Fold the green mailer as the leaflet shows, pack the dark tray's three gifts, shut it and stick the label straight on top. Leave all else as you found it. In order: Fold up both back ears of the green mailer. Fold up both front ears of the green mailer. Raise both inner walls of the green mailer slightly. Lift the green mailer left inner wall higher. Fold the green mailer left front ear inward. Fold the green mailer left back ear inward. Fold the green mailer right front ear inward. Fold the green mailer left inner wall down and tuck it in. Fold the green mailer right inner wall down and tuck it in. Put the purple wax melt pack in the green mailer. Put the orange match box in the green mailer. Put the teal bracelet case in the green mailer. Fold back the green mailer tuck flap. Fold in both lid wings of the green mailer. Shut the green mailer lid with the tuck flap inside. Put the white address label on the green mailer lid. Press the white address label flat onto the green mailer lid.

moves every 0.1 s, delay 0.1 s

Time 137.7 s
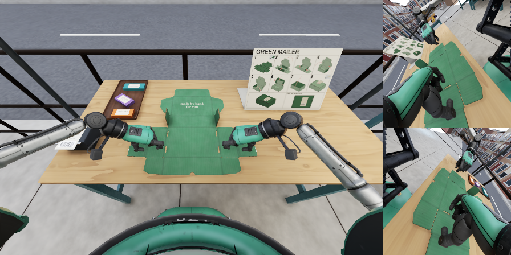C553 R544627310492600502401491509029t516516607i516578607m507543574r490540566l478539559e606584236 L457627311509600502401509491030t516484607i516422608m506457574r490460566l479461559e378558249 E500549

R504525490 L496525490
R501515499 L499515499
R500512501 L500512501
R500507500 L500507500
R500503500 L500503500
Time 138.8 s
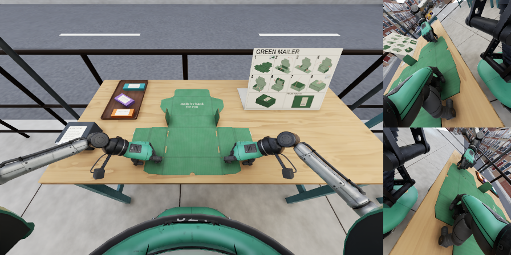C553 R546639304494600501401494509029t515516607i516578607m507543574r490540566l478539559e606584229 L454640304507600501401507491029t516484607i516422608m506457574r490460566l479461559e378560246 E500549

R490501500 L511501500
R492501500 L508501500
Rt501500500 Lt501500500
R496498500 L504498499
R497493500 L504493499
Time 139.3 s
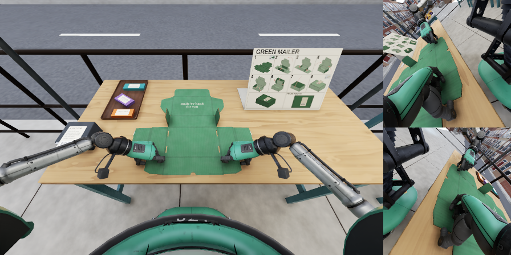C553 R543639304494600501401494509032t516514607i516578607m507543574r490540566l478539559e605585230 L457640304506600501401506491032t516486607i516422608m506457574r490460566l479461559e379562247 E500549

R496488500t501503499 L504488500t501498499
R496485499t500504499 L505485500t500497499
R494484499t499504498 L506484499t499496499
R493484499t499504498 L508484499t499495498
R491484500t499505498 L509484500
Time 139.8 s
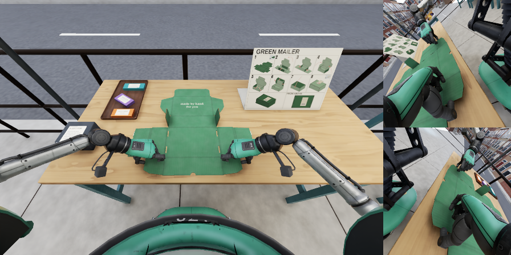C553 R542634304494600501401494509032t517514608i516578607m507543574r490540566l478539559e606584230 L458634304507600501401507491033t517487608i516422608m506457574r490460566l479461559e378560247 E500549

R489485500 L511484500t499494497e500496505
R487487499t499505497 L513486500
R486488499 L514488500
R492492500t499505498 L509491500t499495498
R501496500 L499495500t499496498
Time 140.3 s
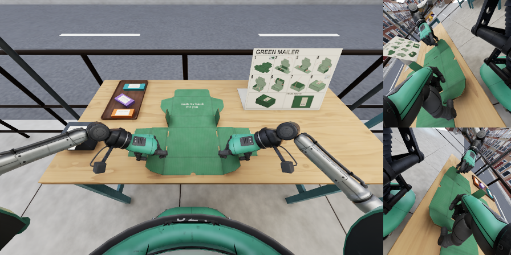C553 R538626304494600501401494509029t516516607i516578607m507543574r490540566l478539559e607584233 L462627304506600501401506491030t516484607i516422608m506457574r490460566l479461559e377558249 E500549

R512504501t499502499 L488504501
R520512500t500499500 L481512501t500502501
R518523499t500497501e499501490 L482523499t500504501
R511532499t500496501 L488532499t500504501
R500526500 L500526500t500502501
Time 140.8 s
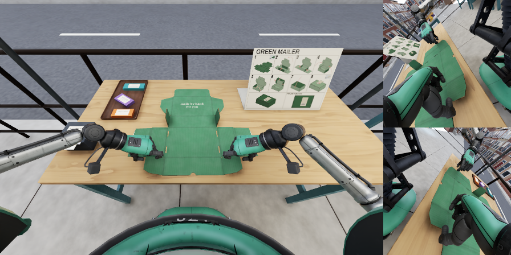C553 R544630303493600501401493509027t516519606i516578607m507543574r490540566l478539559e608582230 L457630304507600501401507491027t516482606i516422608m506457574r490460566l479461559e376556246 E500549

R490512501 L511512501
R484501501 L517500501
R482496501 L518496501
R485491501 L515491500
R487486500 L512487500
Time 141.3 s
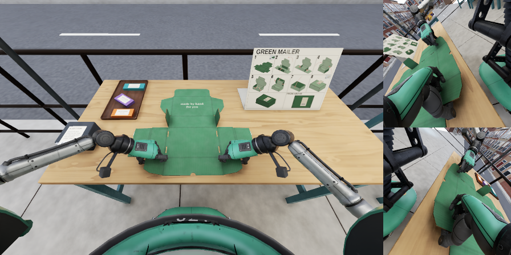C553 R539636304493600501401493509029t516516607i516578607m507543574r490540566l478539559e604586231 L461637304507600501401507491029t516484607i516422608m506457574r490460566l479461559e379562248 E500549

R488484500 L512483500
R487484500 L514483500
R484485500 L516485500
R482487500 L517487500
R486491499t501500500 L514491500t500500499
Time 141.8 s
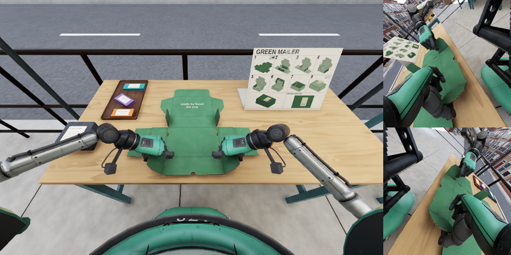C553 R532629304493600501401493509030t516516607i516578607m507543574r490540566l478539559e603587234 L468629304507600501401507491030t516484607i516422608m506457574r490460566l479461559e380562251 E500549

hold
hold
R500500500
Ri500499500 Li500501500
R494499500i501494500 L506499500i501507500
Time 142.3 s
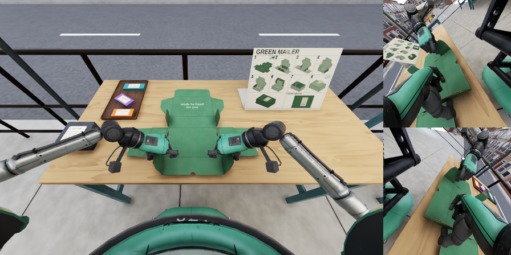C553 R529627304493600501401493509030t516516607i516578607m507543574r490540566l478539559e602588235 L472627304507600501401507491030t516484607i516422608m506457574r490460566l479461559e381564252 E500549

R487497500t499500500i501488501 L513497499i501512500
R482497500500500502500t499504500i500498500 L518497499500500499500t500496499i500502499r500500499
R482500499500500504500t500510498i501496497m500500498r500500498l501500498 L518499500500500497500t501490498i501503497m500500497r500500498l500500498
R484503499501500506500t501517496i501493495m500500497r500500497 L517503500501500494500t501484496i501507495r500500497
R485505499501500508500t502518495i502488494m500500497l501500497 L515505499501500492500t502482496i502512495m500500497r500500497l501500497
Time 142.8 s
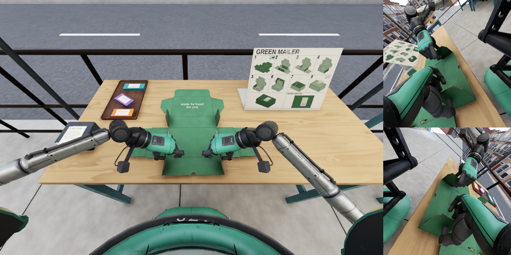C553 R522626304490599501401490509021t516521606i517570606m507543573r490540565l479539558e599590237 L479627304510599501401510491021t516479606i517430606m506457573r490460565l479461558e384567255 E500549

R487508499501500509500t501511497i501493497m500500497r500500497l501500497 L513507499501500491500t501489498i501508498m500500497r500500497
R489510500501500510500t502508498i501494500m500500497r500500497 L511509500501500490500t502492499i501506500m500500497r500500497l501499498
R490510500501500510500t501503500i500498502m500500497l500500498 L510510500501500490500t501498500i500502502m500500497r500500497l500500498e503507497
R491510500501500509500t501501501i500499503m500500497r499501498l500501498 L508511500501500491500t500508503i499494505m500500499r500499500l500500499
R492510500501500508500t499490504i498507504m500500503r500500504l500499503 L507511500501500492500t499511504m500500506r499499504l500501504
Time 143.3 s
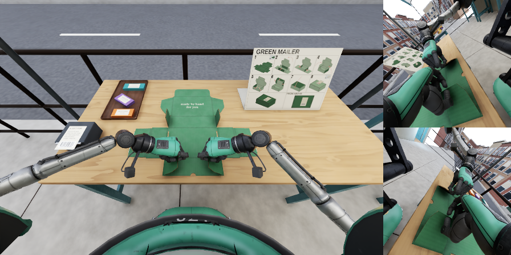C553 R515630304473596502404473508000t518537603i519559604m507543568r491540560l479539555e595593233 L486631304527596502404527492000t518463603i519441604m506457568r490460560l479460555e386571253 E500549

R494510500501500506500t499488505m499500506r500500504l500499503 L506511500501500494500t499511504i499494503
R496508500500500504500t499489504m499500506 L504508500500500496500
Rt500493502i500502501m500501504r500500502l500500502 Lt500504501r500500502
Rt500496501r500500502
Rt500498500 Lt500501501
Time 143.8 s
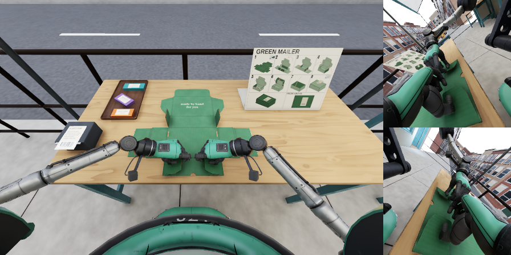C553 R512634304466594503406466508015t517524608i518566608m506543574r491540565l479539558e592595231 L488634304534594503406534492015t517475607i518434608m506457574r490460565l479461559e388575252 E500549

Rt499497500i499503500l500501501 L500499500t500502500i499497500
R506482499500500497500t499492499i499508500 L497481499500500503500t499509501i498492500
R513457500500500494500t497487500i498511500 L491457499500500506500t497513501i498489500
R527450506500500492500t497488500e520484512 L476450505500500509500t497512500
R541461513499500491500t499498500e521483515 L460462513499499509500t500503499
R552478520498500491500t501503499e520482514 L448478520498499509500t501497499
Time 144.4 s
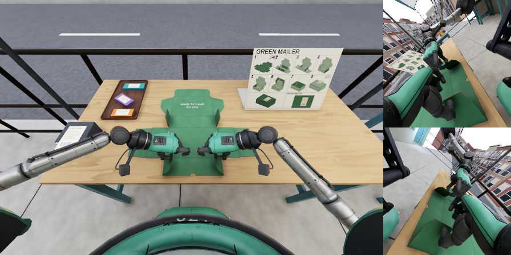C553 R518621305473596503404473508033t515512608i516576608m506544575r491540566l479539559e598591234 L484621304527596503404527492032t515487608i516424608m506457574r490460566l479461559e383567253 E500549

R557490525499500492500 L443491524498500508500t501496499
R558501529499500493500 L442502528499501507500
R557511530499500493500t500501500 L444512529499501506500
R554519531499500494500 L447520531499500506500
R551525531500500495500 L449525531500500505500
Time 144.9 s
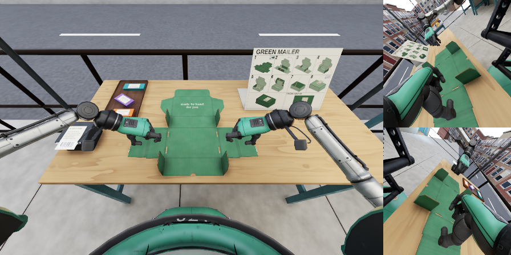C553 R547617317486599501401486509030t516516607i516577608m506544575r491540566l479539559e606583241 L455618317514599501401514491030t516484607i516423608m506457574r490460566l479461559e378557250 E500549

R544534528500500495500 L456534528500500504500
R536542523500500496500 L465542522500500504500e511515513
R522538514 L479538513e510513511
R509526505 L491525506
R501515500 L499515501
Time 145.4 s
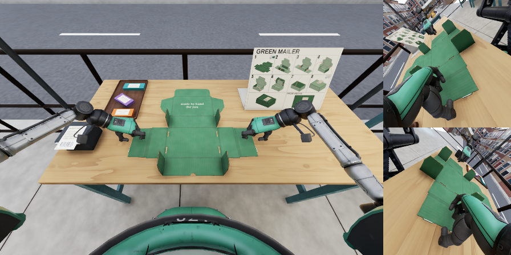C554 R568634330492600500401492509030t515516607i516577608m506544575r491540566l479539559e604583249 L434635329508600500401508491030t516484607i516423608m506457574r490460566l479461559e382563255 E500549

R500511499 L500512499
R499507500 L500508499
hold
R499502500
hold
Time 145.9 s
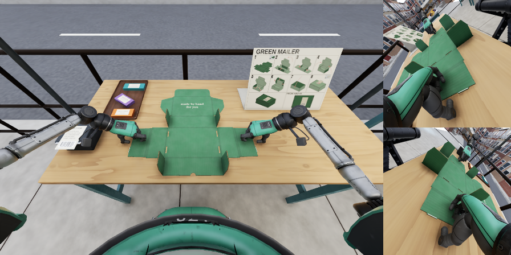C553 R568639330493600501401493509030t516516607i516577608m506544575r491540566l479539559e602584250 L433640330507600501401507491030t516484607i516423608m506457574r490460566l479461559e384565256 E500549

hold
R497501500 L504502499
R493501500 L507502500i500499499
R490501500t501500500 L510501500
R489501499 L511501500
R491501499 L509501499
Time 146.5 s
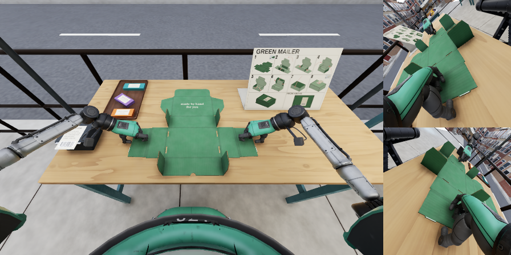C553 R566639330493600501401493509030t516516607i516577608m506544575r491540566l479539559e602584250 L436640330507600501401507491030t516484607i516422607m506457574r490460566l479461559e384566257 E500549

L505501499
R497497499 L504498499
R497493499 L504493499t501498499
R496488500t500502499 L504488499i500501501
R495486499 L504485499t500497499
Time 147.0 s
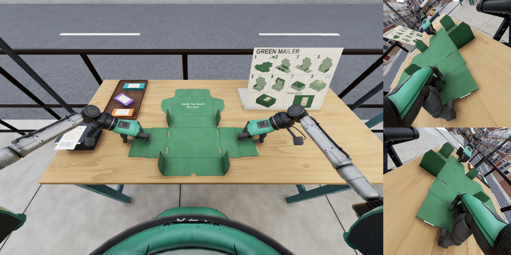C554 R565637330493600501401493509032t517514608i516577608m506544575r491540566l479539559e602584249 L437638330506600501401506491032t516486608i516422607m506457574r490460566l479461559e384565256 E500549

R494485499t499503498 L506485499t500497498
R493484499 L508484500t500496498
R491484500t500504498 L510483500
R488484500 L512483500
R485484500t500504498 L515484499t499496498
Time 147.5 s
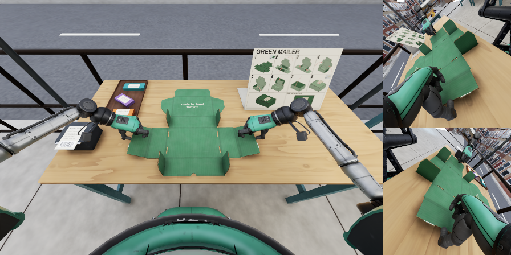C553 R563630330493600501401493509031t516515608i516577608m506544575r491540566l479539559e603583249 L439630330506600501401506491031t517485607i516423608m506457574r490460566l479461559e382563256 E500549

R483485499 L518485499t499496498
R480488499t499504498 L521487500
R478491500 L523490500
R486496500 L515496500
R500503500 L501503500
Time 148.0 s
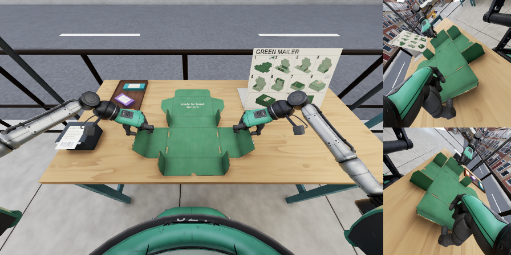C553 R555622330494600502401494509028t516518606i516577608m506544575r491540566l479539559e603583252 L446622330506600501401506491028t516482606i516423608m506457574r490460566l479461559e382562258 E500549

R511508501 L490508500
R515509501t500499500 L485509500t499500500
R519502500 L482503500t499501500e496493496
R523491500t500498501 L478491500t500502501
R523480500t500498501 L477479500t500502501
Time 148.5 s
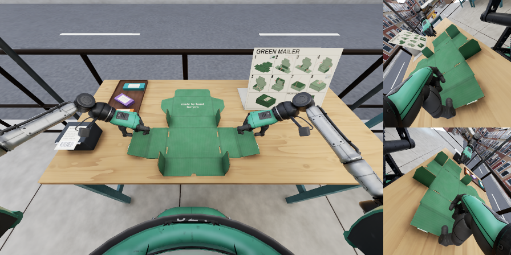C554 R562624330493600501401493509028t516518606i516577608m506544575r491540566l479539559e604582250 L440624330507600501401507491027t515482606i516423608m506457574r490460566l479461559e382561256 E500549

R520474499 L479475499
R513479499t500499500 L486480499t500501500
R506490500 L494490500
R501499500
hold
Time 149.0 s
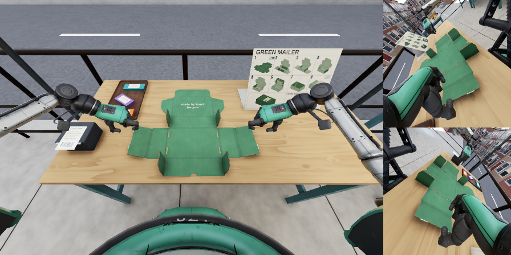C553 R569616330493600501401493509029t516516607i516577608m506544575r491540566l479539559e608578250 L433616330507600501401507491029t516484607i516423608m506457574r490460566l479461559e378555254 E500549

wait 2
Li500499500
Lt501503506i500495507m499500507
Lt502511513i502486515m498493526
Lt500520516i503477515m499468545
Lt497523510i506481509m499444542
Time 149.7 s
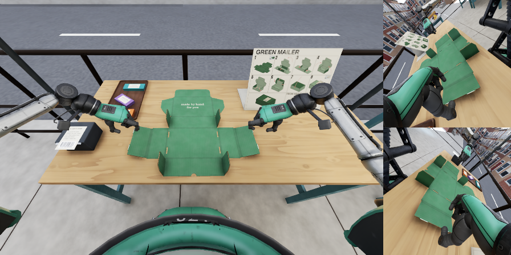C553 R569616330493600501401493509030t516516607i516577608m506544575r491540566l479539559e608578250 L433616330507600501401507491042t517490616i516412620m506455592r490460566l479461559e378556254 E500549

Lt500517504i506488502m501448524
Lt500509500i505496500m503466506
Lt500504499m502486499
hold
Ri500501501
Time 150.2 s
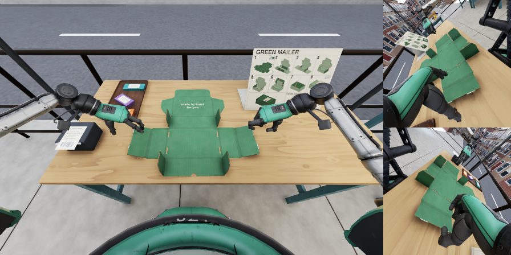C553 R569616330493600501401493509030t516516607i516577608m506544575r491540566l479539559e608578250 L433616330507600501401507491096t516512623i524395624m506395625r490460566l479461559e378556254 E500549

Rt501497505i500505507m499500506 Lm500499500
Rt502490514i502514515m499505525
Rt498480516i503522515m499529544
Rt497477511i506518509m501552542
Rt499483503i505510502m501552524
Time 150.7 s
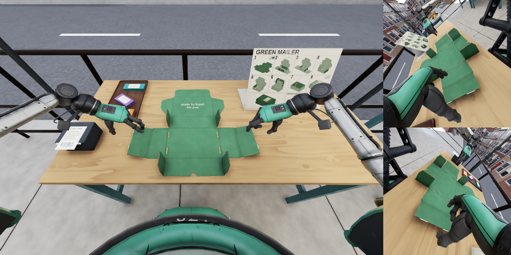C553 R569616330493600501401493509062t516502622i518598624m505558611r491540566l479539559e608578250 L433616330507600501401507491096t515513623i524395624m507393625r490460566l479461559e378556254 E500549

Rt500491499i504502500m501536506
Rt500496499i503503499m500517500
hold
Rt500499500
Ri500501500
hold
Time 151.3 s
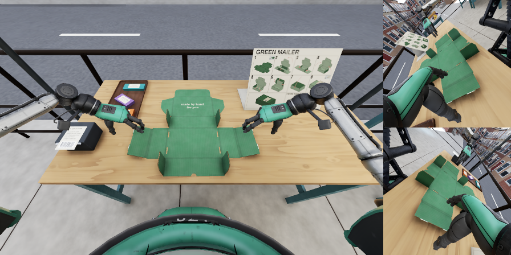C553 R569616330493600501401493509096t515488623i524605624m506606625r491540566l479539559e608578250 L433616330507600501401507491096t515513623i524395624m507393625r490460566l479461559e378556254 E500549

hold
hold
hold
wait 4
R481497499500503499500t500504501i500496501m500496500 L499501498502500497500t500490502i500507501m500505500
R462495499500506499500t500508502i500493502m500495501r500500499 L497501497504499494500t500484502i500512501m500510500
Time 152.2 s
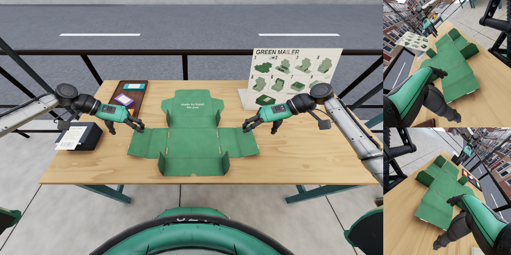C553 R569616330493600501401493509096t515488623i524606624m506606625r491540566l479539559e608578250 L433616330507600501401507491096t515512623i524395624m507393625r490460566l479461559e378556254 E500549

R452494498500508499500t500501500i500497501m500498500r499500500 L495502496505499492500t500483501i500514500m500512500
R452493498500508499500t499500500m500499500 L495501496505499491500t500488500i500511500m500512500
R453494498499508499500t500498500r500500501 L496502496505499491500t500489500i500512500m500512500
R454494498500508499500 L497502497505499492500t500487500i500513500m500512500
R454494498500508499500 L496502497505499492500t500485500i500512500m500512500
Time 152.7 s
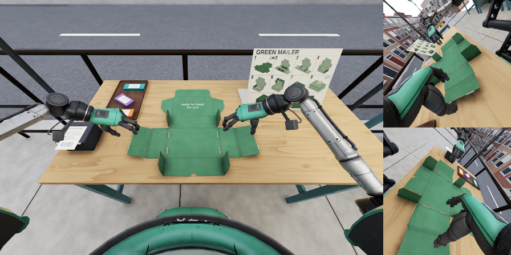C553 R545613329496600500403496523096t515491624i524602626m506602625r490540566l479539559e603582251 L431617328522597510403523491062t515490624i524415626m506412625r490460566l479461559e376554248 E500549

R453494498500507499500 L496501497505498492500t500489500i500512500m500512500
R453493498500507499500 L496502497505498492500t500493500i500505500m500512500
R453494498500508499500 L496502497505499492500t500498500i500505500m500505500
R455501498500508499500 L496503496505499492500t500498500m500505500
R459510499500507500500 L496503497505499492500t500497499i500503499m500501499
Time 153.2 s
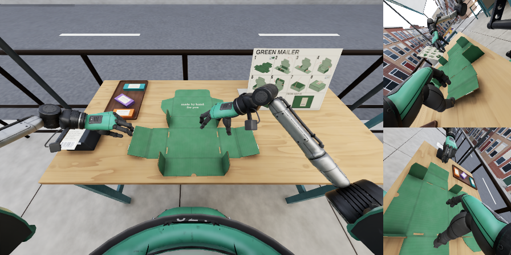C553 R521610328498600501407498536096t515491624i524602626m506602625r490540566l479539559e594587258 L430618327535592519408537491034t515477625i524429625m506427625r490460566l479461559e375553244 E500549

R472525499500505500500 L497503497505499492500t501488497i499507498m500506498r500500498l500500498
R485538499 L497503497506499492500t500498500i500501500m500501500r500500501l500500501
R495546499 L497504496505499492500t500493499i500503500m500504500r500500499l500500499
R499543499 L497505496505499492500t499506501i501497501m500499501r500500501l500500501
R501528500 L497508497505499492500
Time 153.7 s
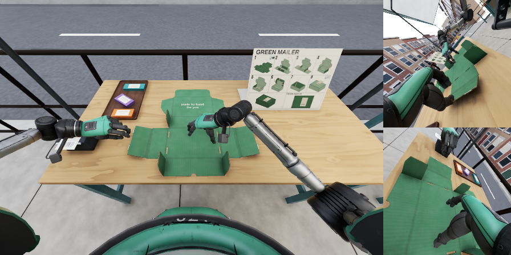C553 R510627328499600500409499542096t515491624i524602626m506602625r490540566l479539559e586592257 L428619326547584528414551493022t515470623i523433625m506432624r490460565l478461559e375555240 E500549

L497512497505499493500t500506501
L498518498503499495500e508522497
L499522499e511526498
L500517499500500499500
hold
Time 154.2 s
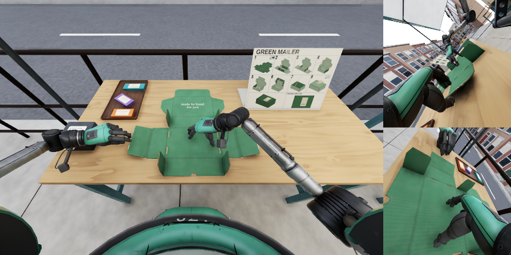C553 R510631328499600500409499542096t515491624i524602626m506602625r490540566l479539559e586593255 L427627325554577534419559495030t515476624i524431625m506431625r490460566l478461559e378564238 E500549

hold
hold
R500504499 L505502500t500497500i500502500m500502500
R500509500 L510505500t500495500i500504500m500504500
R500511500 L514507500t500495500i500504500e505511498
R500511500 L514506500t500496500i500504500m500504500e506512497
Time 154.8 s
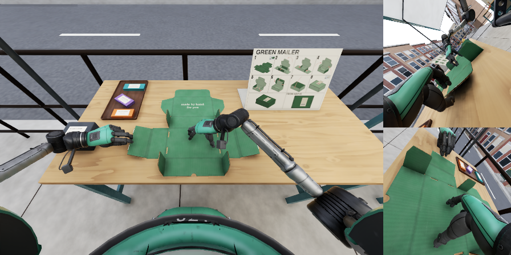C553 R510633328499600500409499542096t515491624i524602626m506602625r490540566l479539559e585594255 L429629325554577533419559496026t515474624i524433625m506432625r490460566l478461559e380567239 E500549

R500511499 L513506500t500496500i500505500m500504500e506511497
R501511499m500501500 L512505501501500500500t500496500m500504500e505509499
R501512499 L508504501t500496500i500505500m500504500e504507499
L503502501t500496500i500505500m500504500
Rt500503501m500502501 Lt500496500i500505500m500504500
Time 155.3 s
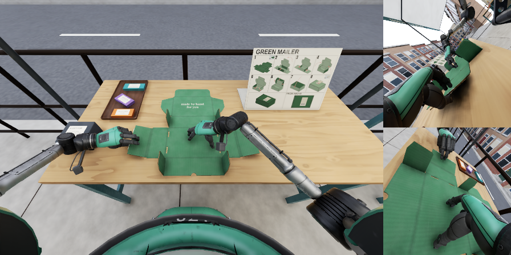C553 R510635329498600502409497542096t515489624i524602626m506601624r490540566l479539559e585594255 L436632325554577534419559496014t515467624i524439625m506438625r490460566l478461559e382572238 E500549

Ri500501500 Lt500498500i499505500m500504500
Rm500503502 Lt500502500m500504500
Rt500504502m500504502 Lt500502500i499500500m500505500
hold
Rt500505502 L500498502499500501500m500505500
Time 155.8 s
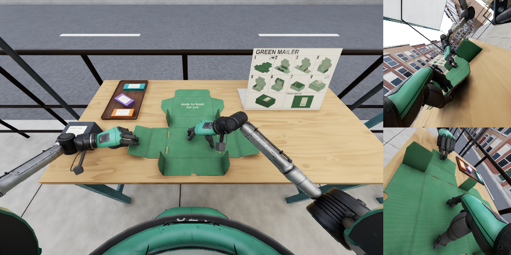C553 R510635329497600502409497542096t515489624i524602626m506601625r490540566l479539559e585594255 L436632325554577534419559496008t515467625i524444626m506445625r490460566l478461559e382572238 E500549

R501511499498500498500m500504501 L503488502499500505500t500494499i500504499m500501499
Rm500505501 L507477502499500509500t501486496i499508498m499504498r500500498l501500498
Rt500505501 L512472501500500512500m499503497r500500497
L514471501500500512500t501492497i499505498l501499497
Rt500506502m500505501 L516472501499500511500t501492497i499505497m500505497r500500497
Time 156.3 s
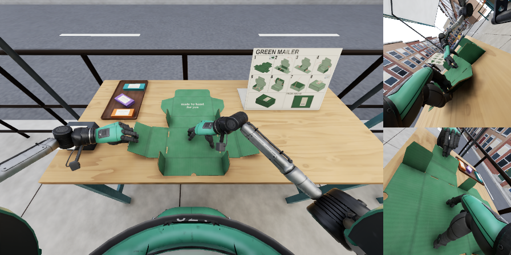C553 R510635329497600502409497542096t515490624i524602626m507601625r490540566l479539559e585594254 L438624325545583534413549496000t515462624i523446625m506447625r490460564l479461558e378564238 E500549

Rm500505501 L518474501499500511500t501490496i499506497r500500497l501499498
Rm500506501 L521476501499500511500t502488496i499506498m500506497l500500498
Rm499506501 L523477501499500512500t502486495i499507498m499507497r500500497l500500498
Rt500507502 L525479501499500512500t502484494i498507497m499508496l500500498
L526482501499500511500r500499497l500499498
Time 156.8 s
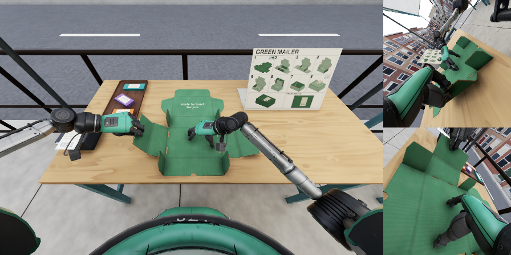C553 R510635329497600502409497542096t515491624i524602626m507601626r490540566l479539559e585594254 L448612325527591533405530495000t515462623i523448625m506448624r490460560l479460555e374553241 E500549

Rm499506500 L528484501499500511500t502483494i498508497m499509495l500499498
L530486501499500512500r500499498l500499498
L531489501499500512500t503483494m500510495r500499498
L531492502499500511500
Rm499506500 L532495501499500511500
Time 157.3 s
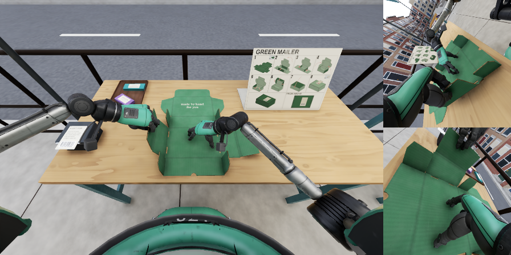C553 R510635329498600502409497542096t515491624i524602626m506602625r490540566l479539559e585594254 L461605325507595531401509495000t514461623i523449625m505448624r490459557l478459552e378558250 E500549

Rm499507500 L533497501499500512500r499498499
L533500501499500512500
L531502501499500511500
L520502501500500507500
hold
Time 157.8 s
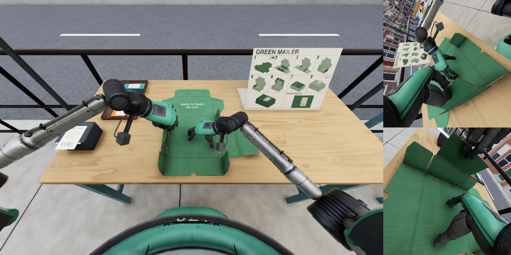C553 R510635329498600502409497542096t515491624i524602626m506602625r490540566l479539559e585594254 L477604325487594530401488495000t514461623i523449625m508447625r490457556l478459551e391568266 E500549

hold
Lt504483493m497511493
hold
L499500501499500499500t503487495i499506497m498509495
L489500501499500496500t501496499i500502500m500503499
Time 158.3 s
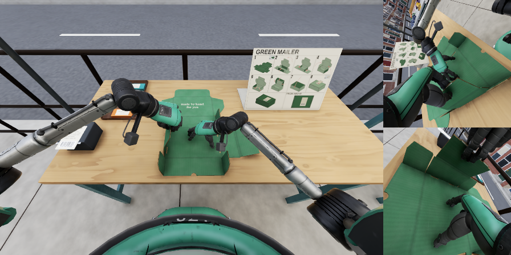C553 R510635329498600502409497542096t515491624i524602626m506602625r490540566l479539559e585594254 L479604325485594531401486495000t514461623i523449625m506447625r490457556l478459551e393569268 E500549

L478499501500500492500t500501500i500499500m502500500
Rt501506501 L471499501500500491500t500501500i500498500m502499500
L470498501500500490500t500501500m501498500
Rm499507500 L473490500500500487500t501502500i500497500m501497500
L477483496501500485500t501506500i500493500m500493500r500501501l500501501
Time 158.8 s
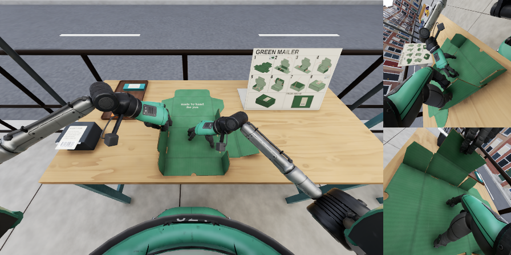C553 R510635329498600502409497542096t515491624i524602626m506603625r490540566l479539559e585594255 L469603325497595531400498495002t514464624i523447625m508446625r490457556l478459551e383563258 E500549

Rt501507502 L488488482t501511500i500487500m500487499l500501504
Rm499503500 L500498467t500514501i500484501m499485500r500502506l500501503
Rm499502501 L509507458499501503500m499489500r500501504l501501506
L512512457498502506500i500493500r500501507
Rt501507502m500501501 L512516460495504506500t501503500m499498500l501501504
